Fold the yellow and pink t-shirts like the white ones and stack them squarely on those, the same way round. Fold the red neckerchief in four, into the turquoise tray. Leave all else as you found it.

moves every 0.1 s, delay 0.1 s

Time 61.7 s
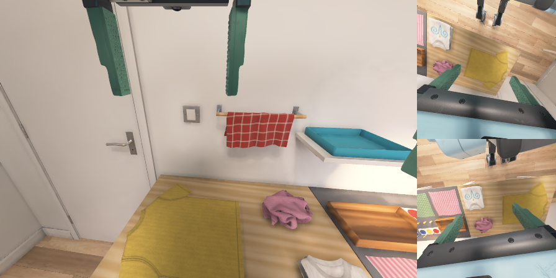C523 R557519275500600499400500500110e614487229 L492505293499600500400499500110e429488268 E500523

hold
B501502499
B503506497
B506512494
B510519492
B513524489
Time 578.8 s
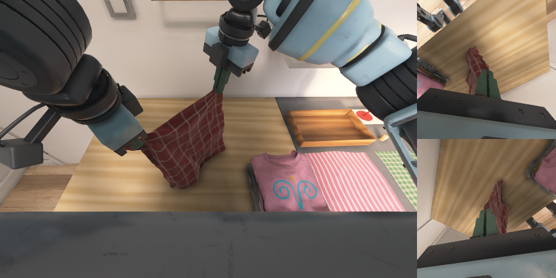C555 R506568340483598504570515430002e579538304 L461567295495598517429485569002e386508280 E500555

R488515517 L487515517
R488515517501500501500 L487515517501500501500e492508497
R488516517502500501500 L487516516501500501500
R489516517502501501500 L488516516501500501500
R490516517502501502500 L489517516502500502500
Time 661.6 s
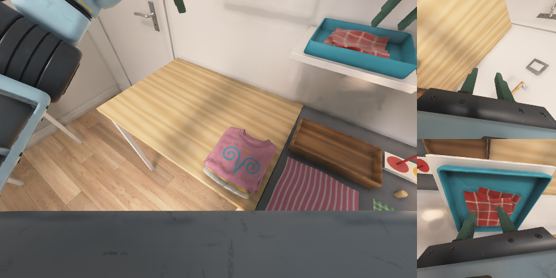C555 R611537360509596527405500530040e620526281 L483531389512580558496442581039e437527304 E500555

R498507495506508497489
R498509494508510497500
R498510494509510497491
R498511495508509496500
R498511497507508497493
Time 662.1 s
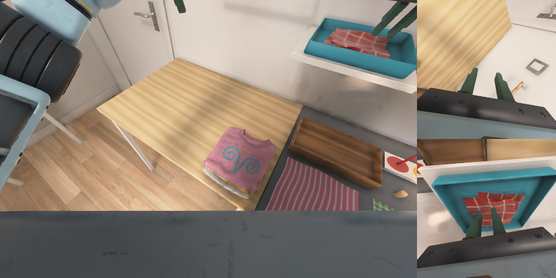C555 R610541357520591537411501545018e626531276 L483531389512580558496442581039e437527304 E500555

R499512498506507497500
R500512500506506497496
R501513501505505497500
R501513501505503498495
R500513501504502498500
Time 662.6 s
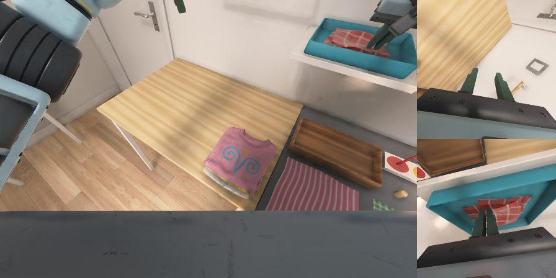C555 R610548357530585544417500555000e629536273 L483531389512580558496442581039e437527304 E500555

R501511501503502498500e504502495
R501508502
R501504501
hold
hold
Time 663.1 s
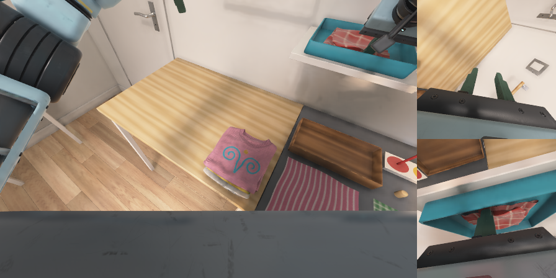C555 R610552357532582547418500557000e630537271 L483531389512580558496442581039e437527304 E500555

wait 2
R502501499
R503501498
R505500497
R506501497
R507501496
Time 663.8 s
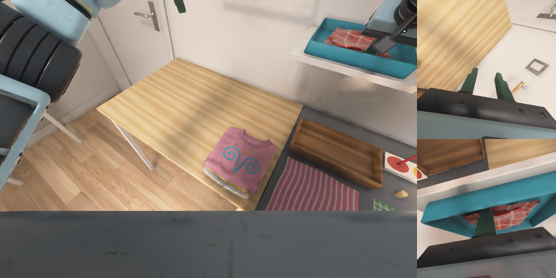C555 R611552356532582547418500557000e631537270 L483531389512580558496442581039e437527304 E500555

R507501496
R507501496
R506501496
R506501497
R504501498
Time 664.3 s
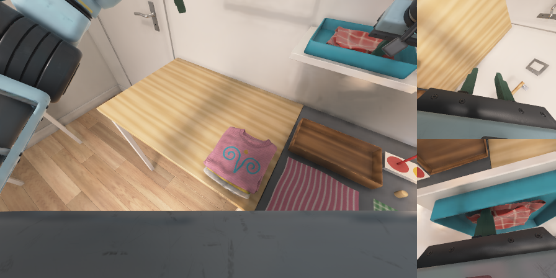C555 R615552354532582547418500557000e633537267 L483531389512580558496442581039e437527304 E500555

R503501498
R501501499500500499500
hold
hold
R500499499
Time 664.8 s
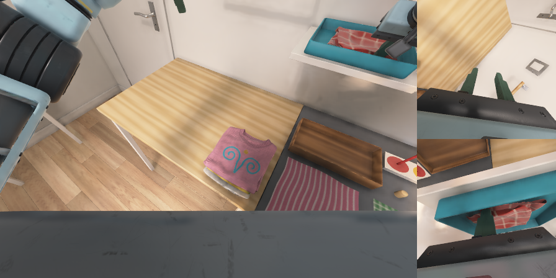C555 R615552354533582547418500557000e633537267 L483531389512580558496442581039e437527304 E500555

R500496498499500501500
R499491497498500501500
R497487497498500502510
R496484499496499503508
R498482501494498503528
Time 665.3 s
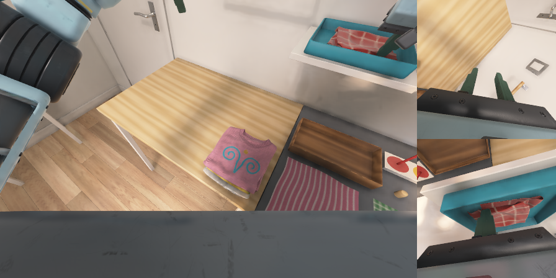C555 R614547353530585544417500556006e632535269 L483530389512580558496442581039e437527304 E500555

R498481503492495504500
R497482504490493505540
R496484505489492506528
R496487506490491506523e486481513
R498490506493493504500
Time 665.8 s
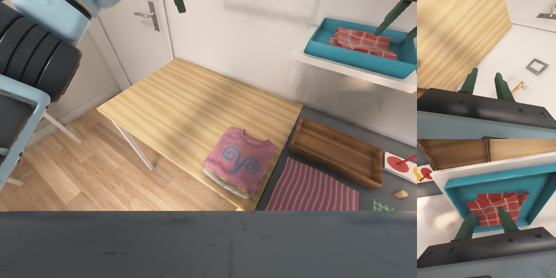C555 R613538355516594531411500545060e625527276 L483531389512580558496442581039e437527304 E500555

R500493504496496502500
R499498502498498501500
hold
R500500500
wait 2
R500501500501501500500
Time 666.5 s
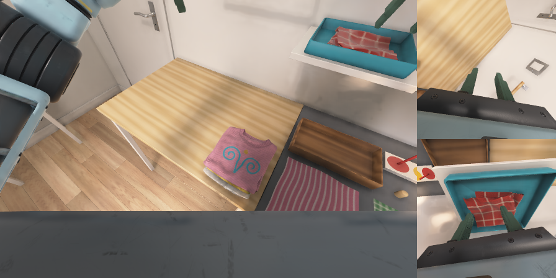C555 R613536356513595528409500542060e623525278 L483530389512580558496442581039e437527304 E500555

R500502501501503500500e502497498
R499504502501506499500e501495498
R498505503502508498500
R497507503503509498500
R498508503503511498500
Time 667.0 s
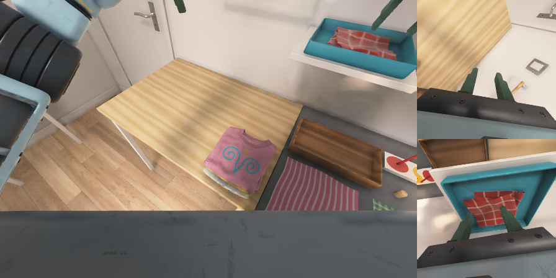C555 R612538357518594529414501550060e623525278 L483531389512580558496442581039e437527304 E500555

R498508504503512497500
R497508504503512497500
R497508504504511498500
R497508503505511498500
R498508503505511498500
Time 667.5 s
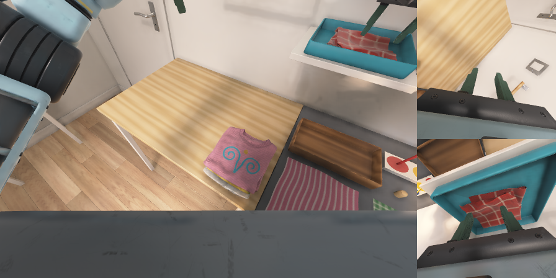C555 R611543359528591530426500568060e622527279 L483531389512580558496442581039e437527304 E500555

R498507504505511498500
R498507504504510498500
R498506503504509498500
R499504502503506499500
R499503501502503500500
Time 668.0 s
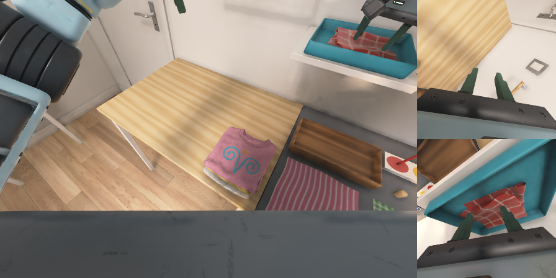C555 R610546361538587532440497580060e621529280 L483531389512580558496442581039e437527304 E500555

hold
hold
hold
R500502500
R500505500
R500509501e502501498
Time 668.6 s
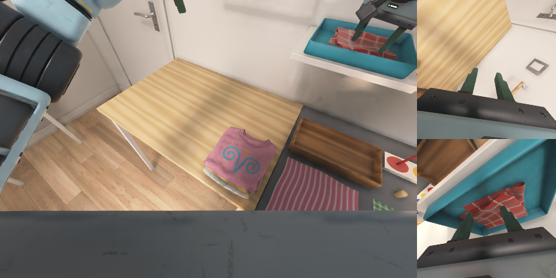C555 R609547361538587532441496581060e621530280 L483531389512580558496442581039e437527304 E500555

R501512501
R501510501
R501508500
R500503500
hold
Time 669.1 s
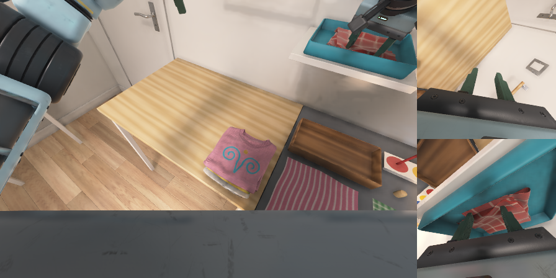C555 R610552361538587532441496581060e622531280 L483531390512580558496442581039e437527305 E500555

hold
R499501501500499500504
R498501501500498500513
R497501502500496500500
R496502502499493500512
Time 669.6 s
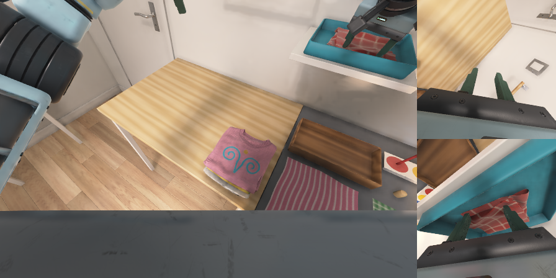C555 R609552362538586533439496579073e622531280 L483531390512580558496442581039e437527305 E500555

R493501503499492500500
R493502503500492500505
R494501503501494500500
R496501502500496500500
hold
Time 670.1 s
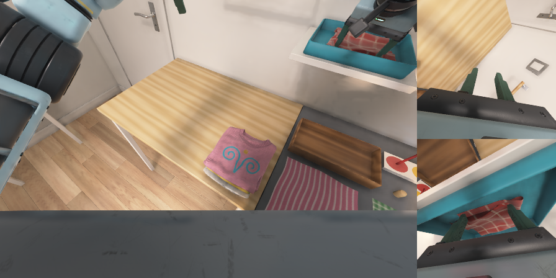C555 R606552363534586537430497571090e622532280 L483531390512580558496442581039e437527305 E500555

R499501502
hold
hold
R500496501
R500491500500500501493
R501491499500502500494
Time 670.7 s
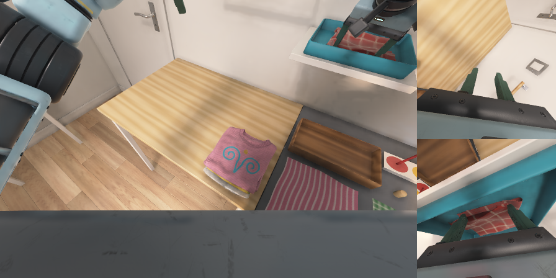C555 R606551363534587537429497571090e622531280 L483531390512580558496442581039e437527305 E500555

R504495498500505500479
R507498498499510500500
R509499497499513499482
R507500497499511499500
R505502498500506499500
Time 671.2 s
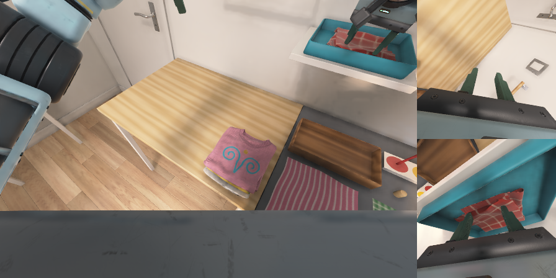C555 R609549362539587530441499581064e620530282 L483531389512580558496442581039e437527304 E500555

R503508499500503500500
R501512499
R500509500
hold
hold
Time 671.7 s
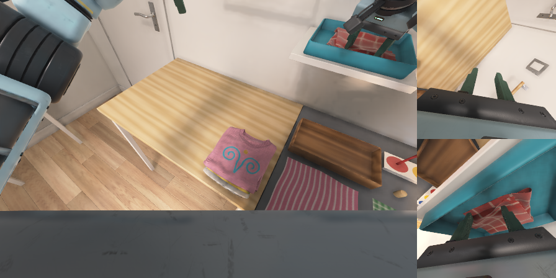C555 R610552361541587529444499583064e620531282 L483531390512580558496442581039e437527305 E500555

hold
R499502501500498500503e501496499
R498502502500497500510e501497499
R497502502500495500500
R496502502499494500503
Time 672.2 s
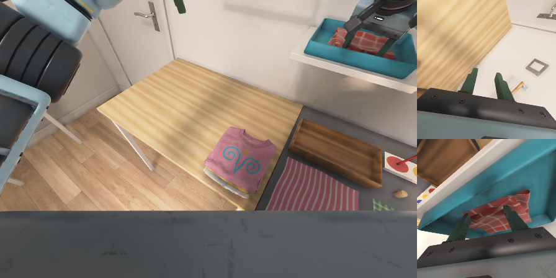C555 R609552362540587530441499581074e621530281 L483531389512580558496442581039e437527304 E500555

R496502502500495500500
R497502502500496500500
hold
hold
hold
R498502502500499500503
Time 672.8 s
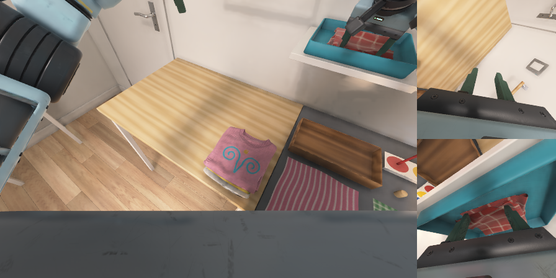C555 R608552362539587532437500577077e621530281 L483531389512580558496442581039e437527305 E500555

R497502502500498500510
R496502503500497501500
R497502502500497501503
R497502502
R497502502500498500500
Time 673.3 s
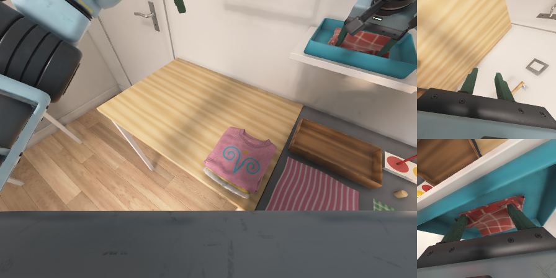C555 R607552363538587533434500575090e621531281 L483531389512580558496442581039e437527305 E500555

hold
hold
hold
R499492501
R499482501
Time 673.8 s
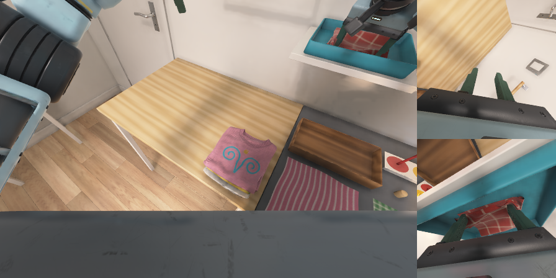C555 R606551363537587533433500574089e620530281 L483531389512580558496442581039e437527304 E500555

R499473499500499501500
R499470495500497501503
R498470488499494500500
R497473482499491500500e507487490
R497480477499489501500e513488483 Le500499500
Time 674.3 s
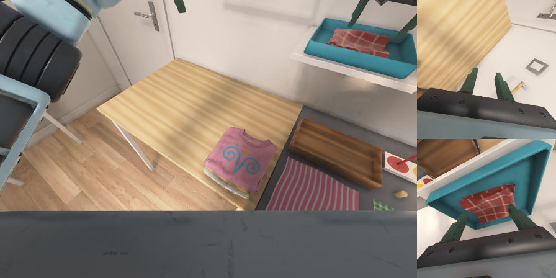C555 R606538360534587535428500570092e619525281 L483531389512580558496442581039e437527304 E500555

R497487476499489501503e516490479
R497497480498491501500
R497497487499494501500
R498499494500497500500
hold
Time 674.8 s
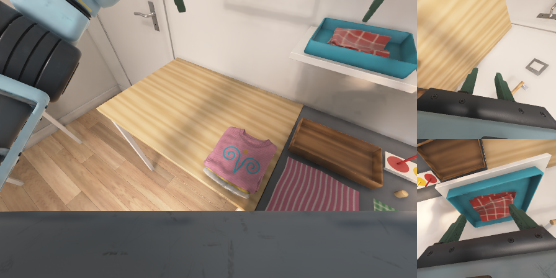C555 R604532350527588539418500558095e626521273 L483530389512580558496442581039e437527304 E500555

hold
hold
R498500496499499500500 L499501497500500500506
R496499490499499501503e503496495 L498502493500500500519
R491497480499499501500e507491487 L495503487
R487496470498498501505e509487482 L493503480500500500517
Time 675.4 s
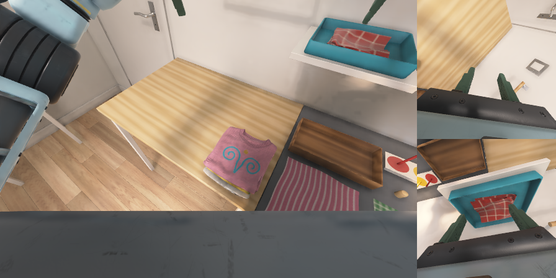C555 R603532347526589538417500556098e628520270 L483531387512580558496442581058e434529305 E500555

R483497461497498501500e510485478 L492506475
R481496457497498502504e510489479 L492504472500500500521
R480497456496497502500 L491507472
R481496457496497502500 L491506472499500500517
R483497461497497502500 L492506475
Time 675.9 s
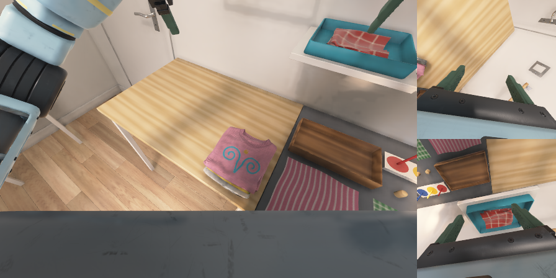C555 R593530326522591535415501552107e632516261 L478534373512580559496441581100e421538304 E500555

R485497466497498502503 L493505478500500500504e482506496
R489498475 L495504484e484500496
R493498485499499501500 L497502491e489497497
R497500494 L499501497
R500500498 L500500499
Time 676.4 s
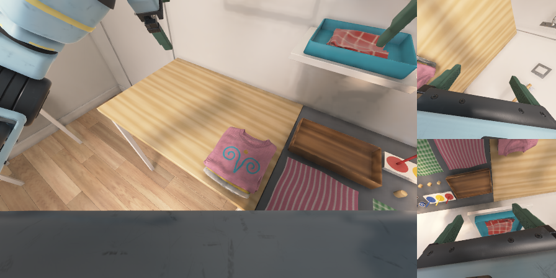C555 R587529312519592533413500550110e634515258 L475536365512580559496441581110e415539303 E500555

R501500500499500500500
hold
hold
hold
hold
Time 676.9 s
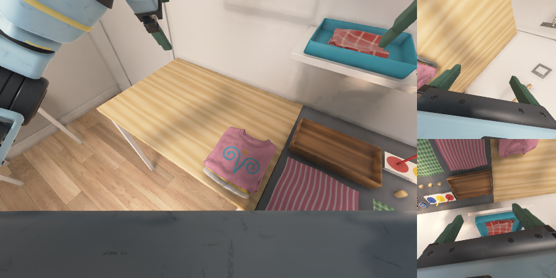C555 R587529312519593532413500550110e633515258 L475536364512580559496442581110e415539303 E500555

hold
hold
hold
hold
hold
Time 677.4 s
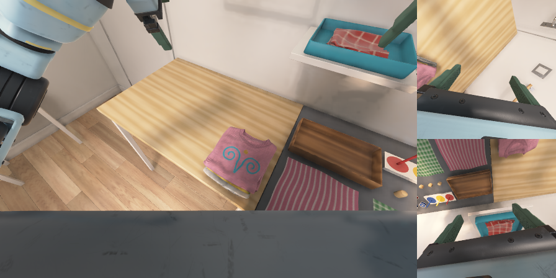C555 R587529312519593532413500550110e633515258 L475536365512580558496442581110e415539303 E500555

hold
hold
hold
hold
hold
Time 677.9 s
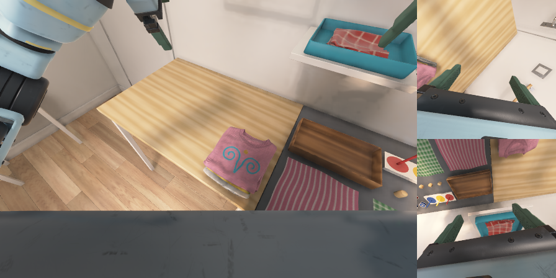C555 R587529312519593532413500550110e633515258 L475536365512580558496442581110e415539303 E500555

done
